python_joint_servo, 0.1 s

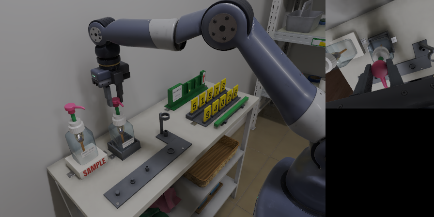R joints -13 53 38 1 87 22, 659 143 1035, 2 2 -100, -15 -99 -3, 29. Torso joints 499. Base. Camera 127 532 1400, 54 -65 -54, -78 -62 -4
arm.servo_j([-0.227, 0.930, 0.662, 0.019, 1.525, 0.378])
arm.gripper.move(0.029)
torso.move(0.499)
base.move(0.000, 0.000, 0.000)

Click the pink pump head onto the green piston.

arm.servo_j([-0.226, 0.930, 0.674, 0.019, 1.514, 0.377])
arm.gripper.move(0.020)
